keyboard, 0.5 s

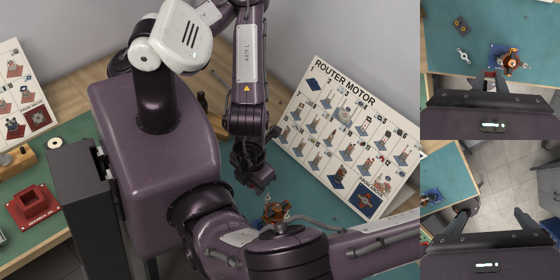R 387 811 319, 0 100 0, 39 0 -92, 110. L 110 1072 782, 13 98 12, 66 0 -75, 23. Base. Camera 1269, 0 75 66, 100 0 0

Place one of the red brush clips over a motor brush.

L> d15 f25 s53 e2 x23
